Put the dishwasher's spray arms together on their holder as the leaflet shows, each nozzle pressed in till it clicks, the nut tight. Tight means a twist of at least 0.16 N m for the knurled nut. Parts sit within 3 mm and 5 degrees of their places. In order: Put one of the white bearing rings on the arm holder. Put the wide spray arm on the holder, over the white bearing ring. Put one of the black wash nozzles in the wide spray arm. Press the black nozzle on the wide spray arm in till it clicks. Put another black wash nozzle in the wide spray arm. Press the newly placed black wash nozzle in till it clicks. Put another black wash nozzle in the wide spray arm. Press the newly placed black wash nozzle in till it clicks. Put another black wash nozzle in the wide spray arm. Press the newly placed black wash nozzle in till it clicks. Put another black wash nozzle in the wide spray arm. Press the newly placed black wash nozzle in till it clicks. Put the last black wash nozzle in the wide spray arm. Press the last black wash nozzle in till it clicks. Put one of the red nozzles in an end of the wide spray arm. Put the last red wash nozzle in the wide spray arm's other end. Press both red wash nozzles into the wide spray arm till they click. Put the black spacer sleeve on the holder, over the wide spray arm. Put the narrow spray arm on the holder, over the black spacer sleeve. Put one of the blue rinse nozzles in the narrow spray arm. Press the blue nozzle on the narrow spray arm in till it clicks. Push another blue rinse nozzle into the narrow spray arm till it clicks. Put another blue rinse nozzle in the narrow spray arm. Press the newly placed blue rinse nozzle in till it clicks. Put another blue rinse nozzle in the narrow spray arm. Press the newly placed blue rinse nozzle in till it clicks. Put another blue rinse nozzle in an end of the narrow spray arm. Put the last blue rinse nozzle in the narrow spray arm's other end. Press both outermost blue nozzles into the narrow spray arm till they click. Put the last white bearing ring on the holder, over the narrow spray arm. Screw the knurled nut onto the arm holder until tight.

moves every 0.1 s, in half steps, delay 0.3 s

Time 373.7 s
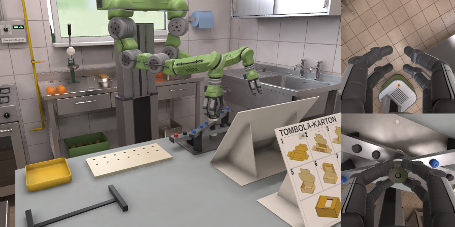C518 R551608568500600499431499427010t519486646i518513646m482514646r482485646e485552608 L635608674533594496491499400018t518517646i518483647m482483647r482517647e540564694

R496498499500604500500m500498499
R496500499500606500500
R498498499498606499500i500499500
R498498499498606499500m500497499
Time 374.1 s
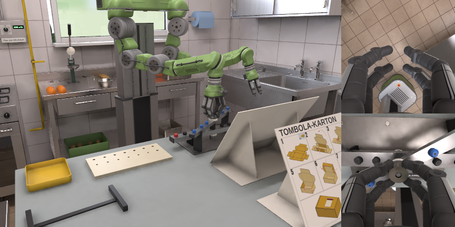C518 R551608568500600500409500458012t519485646i518514646m482516648r482486646e485553608 L635608674533594496491499400018t518517646i518483647m482483647r482517647e540564694

R498498499500606500500i500499499r500499500
R498498499501606498500
R496498499500606500500m500496498
R496498501500606500500r500499500
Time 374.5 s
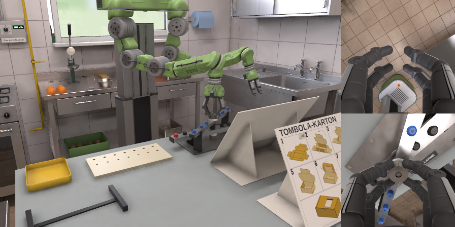C518 R551608568500600499406500534013t519485647i518515647m482516647r482487647e485556608 L635608674533594496491499400018t518517646i518483647m482483647r482517647e540565694

R498498501500608500500i500498499
R498498499500608500500m500497499
R498498499500606500500
R498498499498606499500
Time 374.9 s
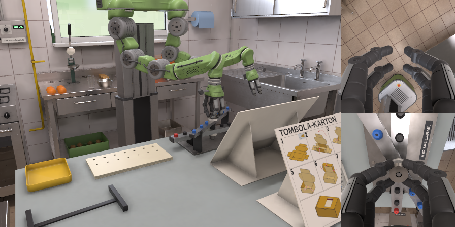C518 R551608568500600500466500594013t519486647i518515647m482514646r482486647e486560607 L635608674533594496491499400018t518517646i518483647m482483647r482517647e540565694

R498498499498606499500
R498498499501606498500t499501499i500498500
R498498499501606498500m500498500
R498498499500606500500
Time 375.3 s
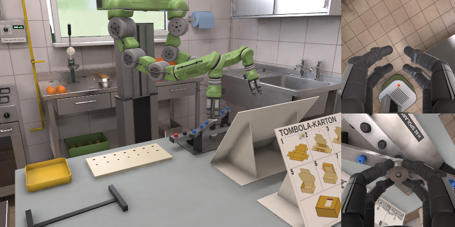C518 R551608568500600500534501594013t519486647i518514646m482514646r482486647e486561607 L635608674534594496491499400018t518517646i518483647m482483647r482517647e540565694

R498498499500606500500
R496498499500606500500m500499500r500501500
R496498499500606500500
R498498499500606500500t500503500
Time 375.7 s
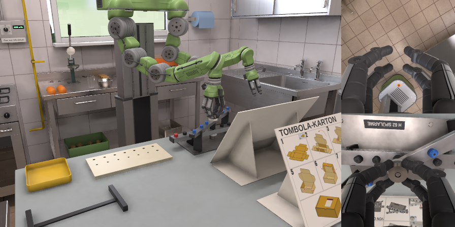C518 R551608568500600500594501534012t518485647i518513647m482513646r482485647e487564607 L635608674533594496491499400018t518517646i518483647m482483647r482517647e540564693

R496498499498606499500i500500499
R496498499499606498500t500503499i500501500m500500499r500502499
R496498499501606498500m500500499
R498498499500602500500
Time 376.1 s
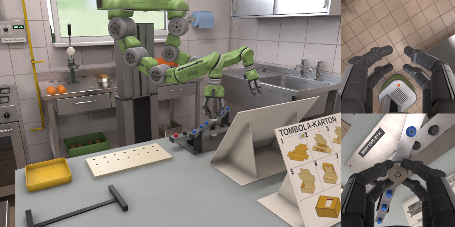C518 R551608568499600500591501459012t518485647i518513647m482513647r482485647e487566607 L635608674533594496491499400018t518517646i518483647m482483647r482517647e540564694

R498496499500584500500m500500501r500502499
R498496501500558500500t500503499
R498498499498530499500
Rr500503499
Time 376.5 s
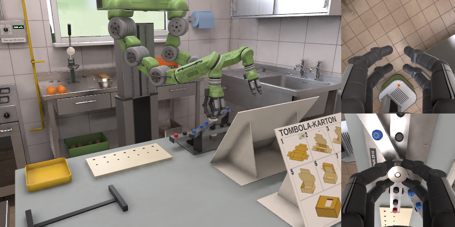C518 R551608568499600500538500408012t518486647i518514646m482513646r482485647e487567606 L635608674533594496491499400018t518517646i518483647m482483647r482517647e540565694

hold
hold
Rt500499499i500502500m500503499r500500499
Rt500493499i500509500m500510499r500494499
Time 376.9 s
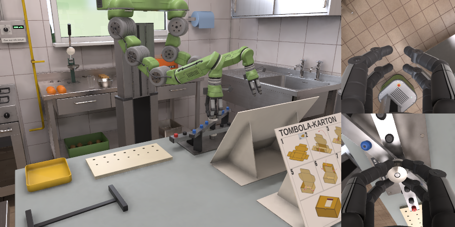C518 R551608568499600499519499402012t518486647i518514647m482514647r482485647e488567606 L635608674534594496491499400018t518517646i518483647m482483647r482517647e540564694

Rt500491499i500510500m500511499r500493499
R498498501502496499500t500492500i500506500m500507500r500493500
R495500503502488501500t500497501m500501501
R495500503500474500500t500500501i500499500r500499501
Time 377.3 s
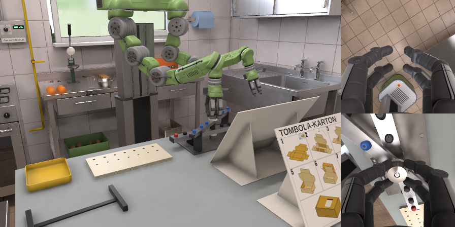C518 R551608568500600499520499402024t518480646i518521647m482521646r482481646e488567606 L635608674533594496491499400018t518517646i518483647m482483647r482517647e540564693

R496498501500442500500m500499500
R496498501500412500500
R496498501500398500500
R498500501500394500500
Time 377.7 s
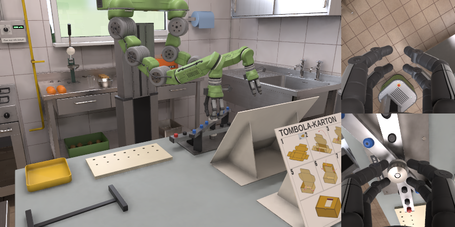C518 R551608568500600500541500409029t518477647i518522647m482522647r482477647e487567606 L635608674533594496491499400018t518517646i518483647m482483647r482517647e540565694

R498498499500394500500
R496500501502394501500
R496498501502394501500
R496498499500392500500
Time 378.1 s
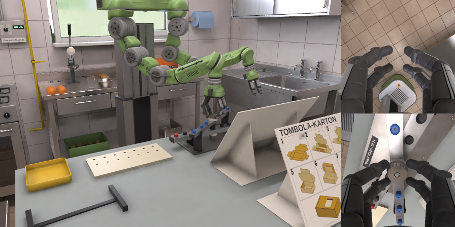C518 R551608568500600499593500462028t518478647i518522647m482522646r482478647e487566607 L635608674533594496491499400018t518517646i518483647m482483647r482517647e540565694

R496498501500394500500
R498498501500394500500e498482501
R498498501500394500500
R496498501500394500500
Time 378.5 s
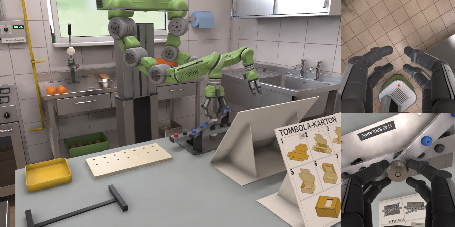C518 R551608568500600500595500530028t518478647i518522647m482522646r482478647e487565607 L635608674533594496491499400018t518517646i518483647m482483647r482517647e540564694

R496498501500394500500
R498498499500394500500
R498500501500392500500
R496498501500392500500
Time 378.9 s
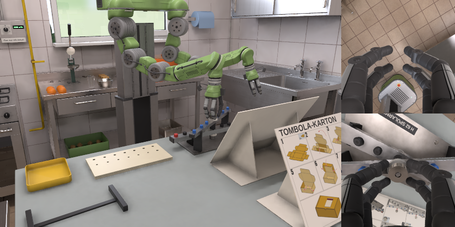C518 R551608568500600500538500593028t518478647i518522647m482522646r482478647e486561607 L635608674533594496491499400018t518517646i518483647m482483647r482517647e540564694

R496498501500394500500
R496498499500394500500
R496498499500394500500
R498498499500394500500
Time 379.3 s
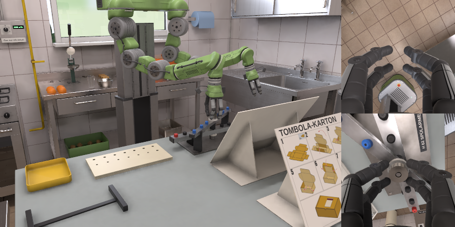C518 R551608568500600500461500592028t518478647i518522647m482522646r482478647e486559608 L635608674533594496491499400018t518517646i518483647m482483647r482517647e540564694

R498498501500394500500
R498498501500394500500
R496498501500394500500
R496500501500394500500
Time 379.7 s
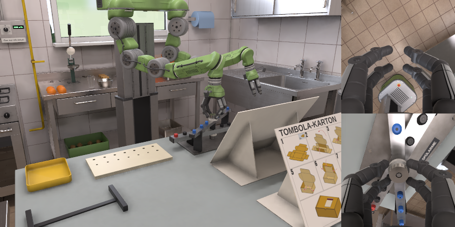C518 R551608568500600500412500547028t518478647i518522647m482522646r482478647e485557608 L635608674533594496491499400018t518517646i518483647m482483647r482517647e540564694

R496498501500394500500
R498498501500398500500
R498498499500418500500
R496500499502442501500
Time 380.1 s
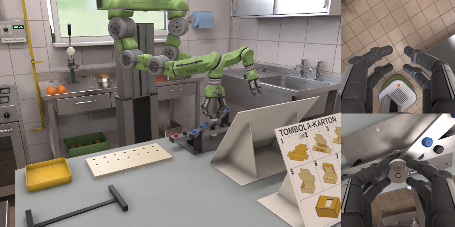C518 R551608568499600499408499462028t518478647i518522647m482522646r482478647e485553608 L635608674533594496491499400018t518517646i518483647m482483647r482517647e540564694

R496498499500470500500
R496498501501490498500
hold
hold
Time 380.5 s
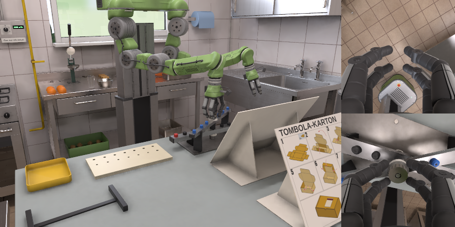C518 R551608568499600500433499426028t518478647i518522647m482522646r482478647e485551608 L635608674533594496491499400018t518517646i518483647m482483647r482517647e540564694

Rt500503500i500497500m500498500r500503500
Rt500505500i500495500m500495500r500505500
R498498499500502500500t500505500i500495500r500505500
Rt500505500i500495500m500495500r500505500
R498500501500502500500t500504500i500496500m500495500r500504500
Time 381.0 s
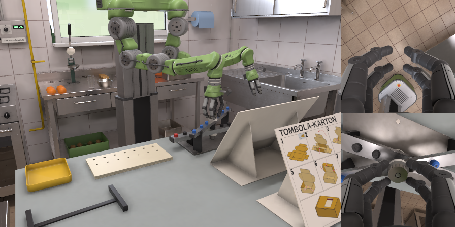C518 R551608568500600500434500425027t518478647i518521647m482522646r482478647e485551608 L635608674533594496491499400018t518517646i518483647m482483647r482517647e540564694

R496500501500504500500t500507498i500490497m500490497r500510497
R496498501500510500500t500514493i500478490m500479490r500523489
R496498501500524500500t500499500i500501500m500499500r500501500
R498496501500554500500t500496502m500502502
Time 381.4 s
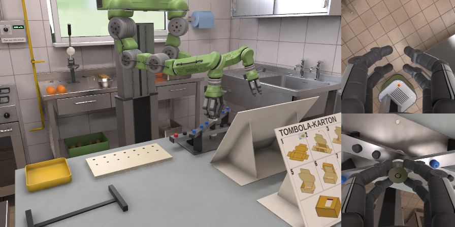C518 R551608568500600500433500426014t518485647i518515647m482516647r482484647e485551608 L635608674533594496491499400018t518517646i518483647m482483647r482517647e540564694

R498496501498584499500i500501501m500501501
R498498501498600499500t500504498i500493497m500493497r500507497
R498500499500602500500t500509496i500486495m500486494r500513494
R498500499500602500500t500507497i500490496m500488495r500511496
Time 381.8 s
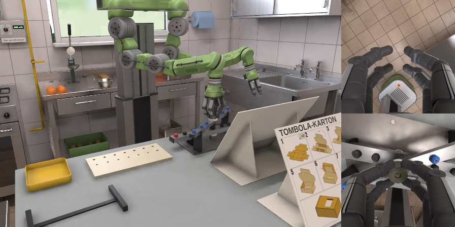C518 R551608568500600500414500448011t519486646i518514646m482515647r482485647e485553608 L635608674533594496491499400018t518517646i518483647m482483647r482517647e540564694

R498498499500604500500i500490496r500510496
R498498499499604498500i500492497r500509497
R498498499499602498500i500493497m500490496r500508497
R498496499500602500500i500494498m500491497r500507498
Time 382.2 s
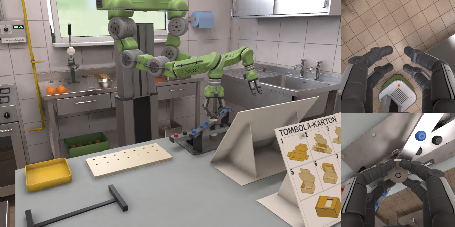C518 R551608568499600500402499521005t519489645i518510645m482514646r482489645e485556608 L635608674533594496491499400018t518517646i518483647m482483647r482517647e540564693

R498496499500602500500t499503499i500495498m500492497r500506498
R498498499500602500500
R498498499500604500500t499502500i500496499m500493498r500504499
R498498499500602500500t500501500i500497499m500495498r500503499
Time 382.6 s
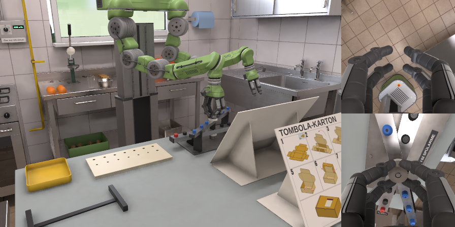C518 R551608568500600500443500582005t519489645i518510645m482514646r482489646e486559607 L635608674533594496491499400018t518517646i518483647m482483647r482517647e540564694

R498498499498602499500i500499500m500495499r500502499
R498498499498602499500t499500500m500496499r500502499
R498498499500604500500t499500500i500501500m500497499r500501500
R499498498501604498500i500499500r500501500
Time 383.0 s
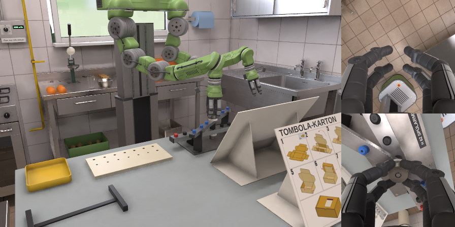C518 R551608568500600500505500600006t519489646i518510645m482514646r482489646e486561607 L635608674534594496491499400018t518517646i518483647m482483647r482517647e540564694

R499498498501602498500t500499500i500501500m500498499
R499498498500602500500i500500501r500501500
R499498498500598500500m500498500
R498498499498580499500
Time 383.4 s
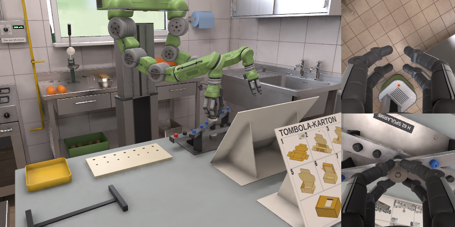C518 R551608568500600500579500562007t519488646i518511646m482514646r482488646e486564607 L635608674533594496491499400018t518517646i518483647m482483647r482517647e540564694

R496498499498558499500i500501500m500499500r500501500
R496498499500530500500
R496498499500510500500
Rr500501499
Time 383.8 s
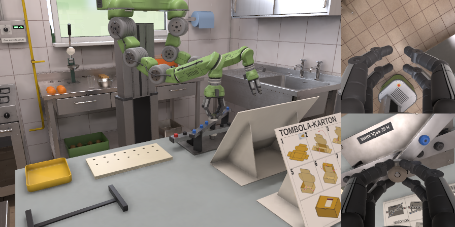C518 R551608568500600499600500503007t519487646i518510646m482514647r482487647e487565607 L635608674533594496491499400018t518517646i518483647m482483647r482517647e540564694

hold
Rt499502500i500499500m500497499r500503499
Rt499506498i500493497m500491496r500509496
R496498499500502500500t499511496i500486494m500484493r500516493
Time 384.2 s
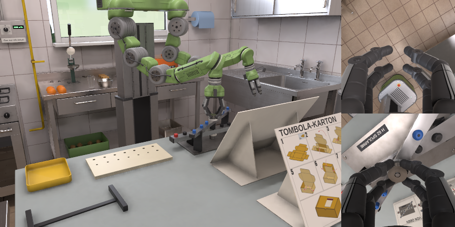C518 R551608568500600500600500494007t519487646i518510646m482514647r482487646e487565607 L635608674533594496491499400018t518517646i518483647m482483647r482517647e540564694

R496498499500506500500t500512495i500484492m500481492r500518492
R496496499501512498500t500510495i500486493m500484493r500516493
R496496499501522498500t499508497i500489495m500488495r500513495
R496496499500530500500t499505499i500492497m500491497r500510497
R496496499500538500500t499503499i500494497m500493497r500508497
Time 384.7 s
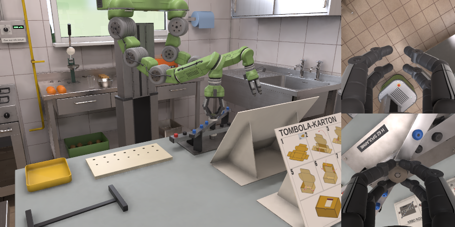C518 R551609568500600500599500490002t519491645i518509645m482510645r482489646e487566607 L635608674533594496491499400018t518517646i518483647m482483647r482517647e540564694

R496498499498540499500t499502499i500496499m500494498r500507498
R496498499500528500500t499501499i500497499m500495498r500505498
Rt499501500i500498500m500497499r500504499
Rt499500500i500499500m500497499r500503499
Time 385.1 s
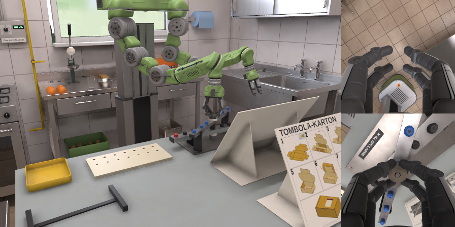C518 R551608568500600500594500465003t519490646i518509646m482511646r482489646e487566607 L635608674533594496491499400018t518517646i518483647m482483647r482517647e540564694

Ri500500499m500498499r500502499
R496498499500504500500t499500500i500501500m500499500r500502499
R496498499498524499500
R496498499498540499500r500501499
R496498499500532500500
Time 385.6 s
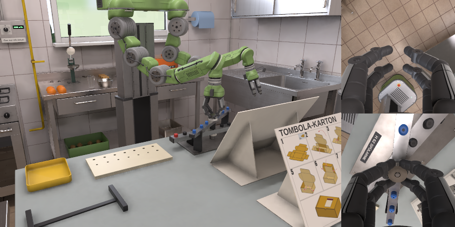C518 R551608568500600500592500460005t519489646i518510646m482512646r482488647e487566606 L635608674533594496491499400018t518517646i518483647m482483647r482517647e540564694

Rr500501500
hold
hold
R496498501500524500500t499500500
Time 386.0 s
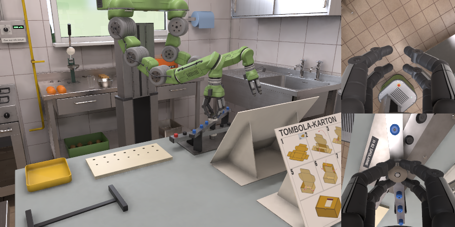C518 R551608568499600500582500442005t519488646i518510646m482512647r482488646e487566606 L635608674533594496491499400018t518517646i518483647m482483647r482517647e540564694

R496498499500542500500
R496498499501534498500
Ri500502501
hold
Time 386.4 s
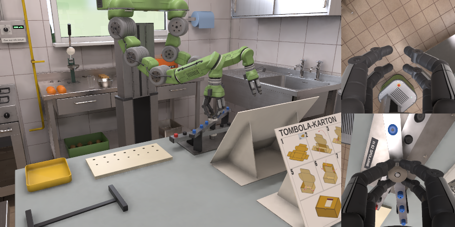C518 R551608568499600500575500434005t519488646i518509646m482513647r482489646e487566606 L635608674533594496491499400018t518517646i518483647m482483647r482517647e540564694

hold
R496498501500512500500
R496498501500522500500
hold
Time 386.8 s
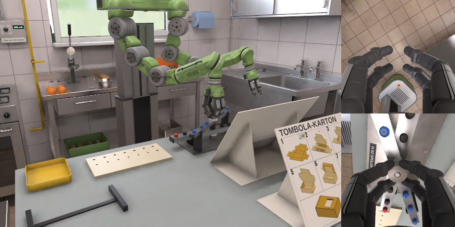C518 R551608568500600500568500427005t519488647i518509646m482513647r482489647e487567606 L635608674533594496491499400018t518517646i518483647m482483647r482517647e540564694

R498498499500508500500
hold
hold
R496498501500508500500
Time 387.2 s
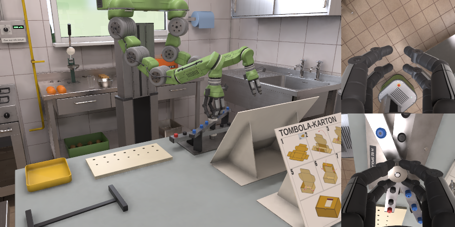C518 R551608568500600500561500421005t519488647i518509646m482513647r482489646e487567606 L635608674533594496491499400018t518517646i518483647m482483647r482517647e540564694

R496498501500516500500
hold
hold
hold
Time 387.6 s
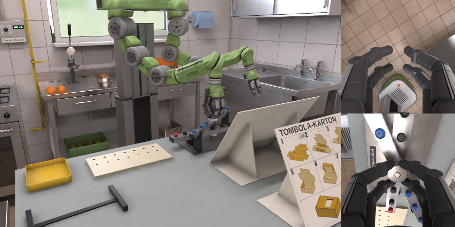C518 R551608568500600500559500419006t519487647i518509646m482513647r482489647e487567606 L635608674533594496491499400018t518517646i518483647m482483647r482517647e540564694

hold
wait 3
R496498501500512500500
R496498501500522500500
R496498501498518499500
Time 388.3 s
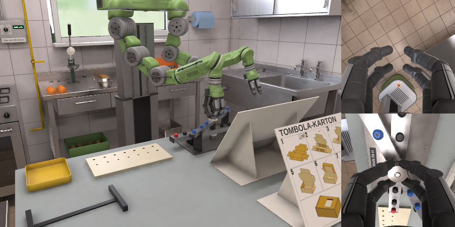C518 R551608568500600500555500417006t519487647i518509646m482513647r482489647e487567606 L635608674533594496491499400018t518517646i518483647m482483647r482517647e540564694

hold
Ri500501501
Ri500503501
Rm500499500r500499500
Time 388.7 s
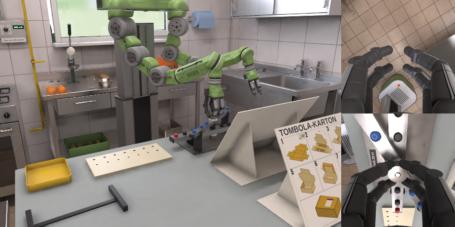C518 R551608568500600499549499413005t518487647i518509646m482513647r482489646e487567607 L635608674533594496491499400018t518517646i518483647m482483647r482517647e540564694

Rt500497500i500507501m500503500r500495500
Rt500490500i500514501m500510500r500488500
Rt500486500i500519501m500514500r500483500
Rt500489500i500520502m500515501r500481501
Rt500494500i500524503m500516502r500478502
R496488499i500527504m500514502r500475503
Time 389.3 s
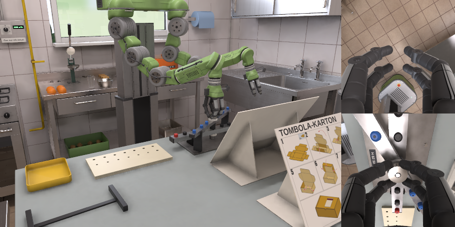C518 R551609568500600499550500413015t518478647i518510644m482516645r482489644e487568607 L635608674533594496491499400018t518517646i518483647m482483647r482517647e540565694

R496478501i500508501m500503500r500493501
R496462501i500498500m500499500r500502500
R496446499502498501500m500497500
R493434494502494501500e506454491
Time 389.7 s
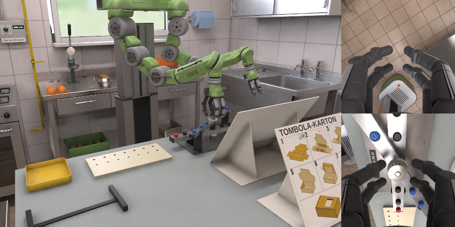C518 R551606568500600499547499412045t518472647i518534647m482531647r482467647e487567606 L635608674534594496491499400018t518517646i518483647m482483647r482517647e540564694

R486420484500482500500i500498500r500502500e501432488
R472414472500470500500e491416485
R460418454500458500500e485412479
R453428442500452500500e478412473
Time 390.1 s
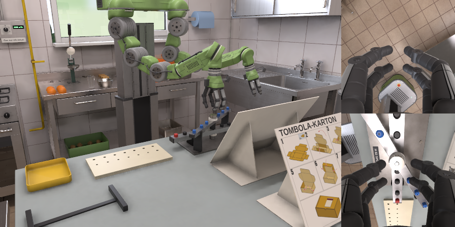C518 R551596567500600500550500413041t518472647i518529647m482528647r482471647e488562605 L635608674533594496491499400018t518517646i518483647m482483647r482517647e540565694

R446442430500448500500e475418470
R443456425500448500500e475432469
R443472427499454502500
R446486432499462502500
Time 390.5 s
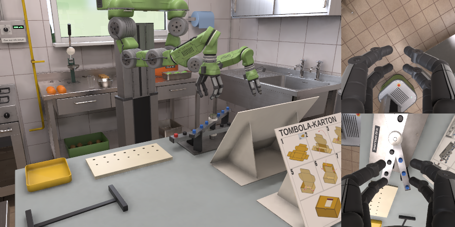C518 R543580557500600500574499433040t518472647i518528647m482528647r482472647e485544602 L635608674533594496491499400018t518517646i518483647m482483647r482517647e540565694

R457496445500476500500
R468504465500490500500
R484504483
R493502496
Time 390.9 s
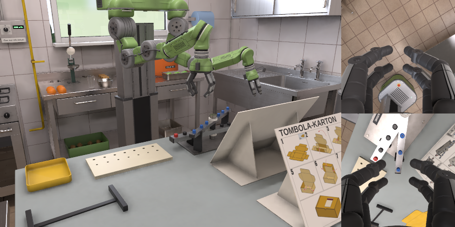C518 R531575540500600500592500461040t518472647i518528647m482528647r482472647e478533594 L635608674533594496491499400018t518517646i518483647m482483647r482517647e540565694

hold
hold
hold
hold
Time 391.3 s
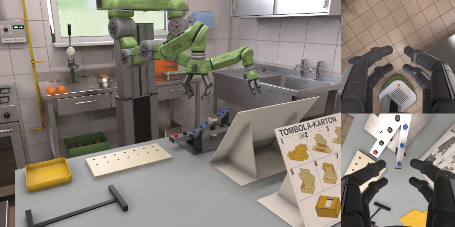C518 R529576538500600500592500462040t518472647i518528647m482528647r482472647e478534593 L635608674534594496491499400018t518517646i518483647m482483647r482517647e540565694

R498500501
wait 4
R498498501
hold
R498498501500498500500
hold
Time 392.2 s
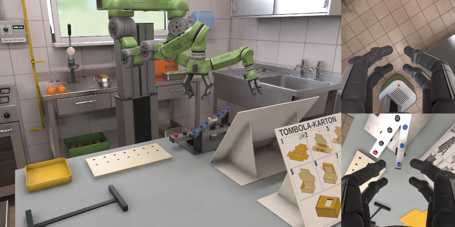C518 R529576538500600500592500462040t518472647i518528647m482528647r482472647e478534593 L635608674533594496491499400018t518517646i518483647m482483647r482517647e540565694

hold
hold
hold
hold
hold
